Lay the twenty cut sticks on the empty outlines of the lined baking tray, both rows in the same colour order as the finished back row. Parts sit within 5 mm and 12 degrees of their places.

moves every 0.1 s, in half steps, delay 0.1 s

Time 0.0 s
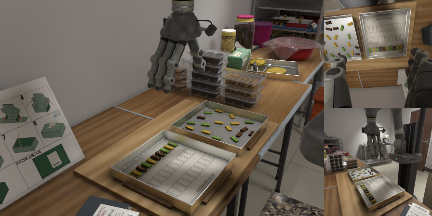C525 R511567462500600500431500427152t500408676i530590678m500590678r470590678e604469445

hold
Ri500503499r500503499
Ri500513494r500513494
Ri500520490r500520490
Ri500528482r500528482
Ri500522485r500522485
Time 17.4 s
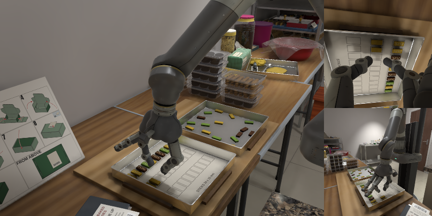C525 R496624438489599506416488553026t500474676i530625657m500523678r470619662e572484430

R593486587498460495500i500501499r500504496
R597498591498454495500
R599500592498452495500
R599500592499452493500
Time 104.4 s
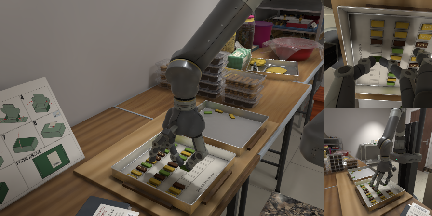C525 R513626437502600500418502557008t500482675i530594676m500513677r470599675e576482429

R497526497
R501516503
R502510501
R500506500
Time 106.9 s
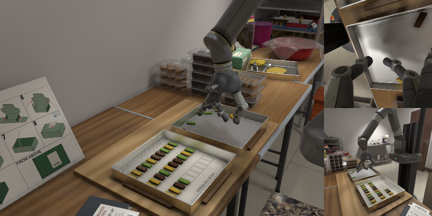C525 R560620502521597491437521575025t500474676i530621661m500523678r470624657e586478456

R575502608500510491500i500503497
R566502593499508493500
R551506573498506495500i500503497
R531508544i500503497
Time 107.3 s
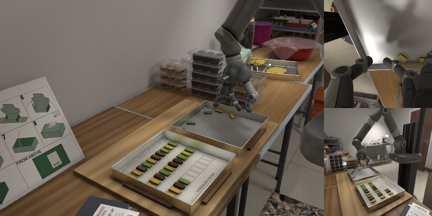C525 R577620525526596486444527579025t500474676i530619662m500523678r470624657e585484470

R512506518i500503497
R503502503i500507494
hold
Ri500507494
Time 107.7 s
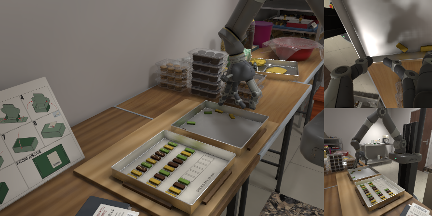C525 R581621531527595485446528579025t500474676i530618663m500523678r470624657e584486474

hold
R498504499
R498522499
R499540497
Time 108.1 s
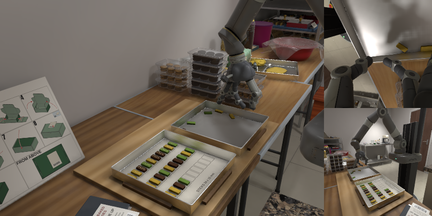C525 R581622531527595486446527579025t500474676i530625657m500523678r470624657e584486474

R501540498
R499528497
R498514490
R497506483i500499501
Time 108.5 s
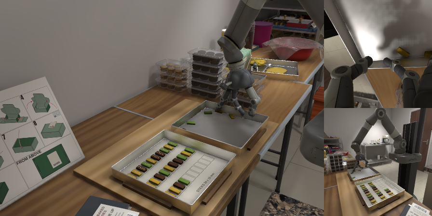C525 R581629530527595486446527579025t500474676i530625657m500523678r470624657e581490477

R496502479i500499501
R496500479
R497492488
R497484497
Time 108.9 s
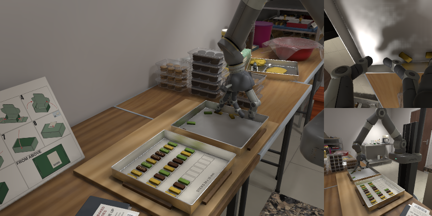C525 R580630526526595486446526580025t500474676i530626656m500523678r470624657e581489475

R489476510501496503500
R474472524503492508500
R452478544506484516500
R432488564509476524500
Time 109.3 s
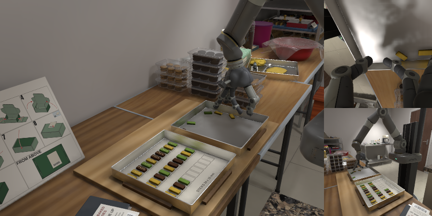C525 R577625528524596488443524578025t500474676i530625657m500523678r470624657e583486473

R424504573510474526500e506512527
R426516572509476528500e503520537
R443520554507482523500
R467516534504490515500
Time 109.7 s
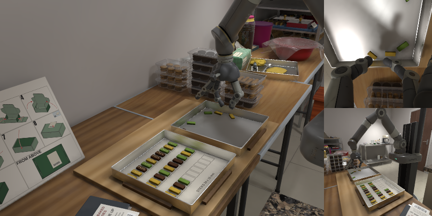C525 R561626543508600497426507567025t500474676i530625657m500523678r470624657e585489479

R485510515503496508500
R495504506
hold
hold
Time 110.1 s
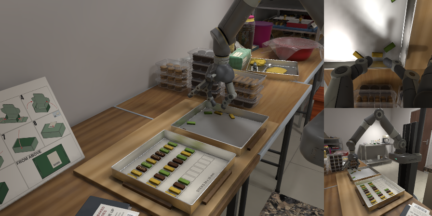C525 R556628548501600499423501564025t500474676i530625657m500523678r470624657e585491483

R500518500500498500500t500504500m500496500
R499534502t500505500
R499534502500498500500t500505500m500495500
R500520500t500505500m500495500
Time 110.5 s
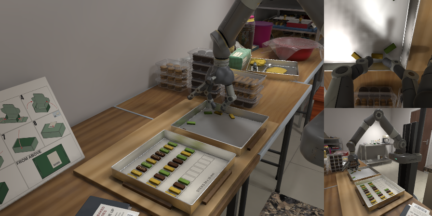C525 R556632548501600499422501563021t500477676i530625657m500521678r470624657e584493484

R500508500t500505500m500496500
Rt500502499i500499501m500497499r500499501
Rt500505498i500496504m500493497r500494505
Rt500505498i500491508m500491497r500493506
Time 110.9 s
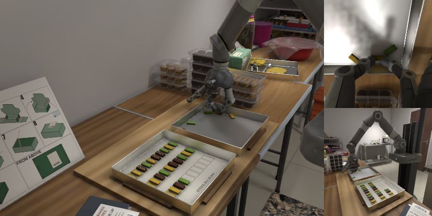C525 R556634548501600500422501562011t500482676i530625657m500516678r470624657e583494485

Ri500491508r500492506
Ri500492507r500492506
R502498501i500491506r500492506
R502492501i500493505r500492505
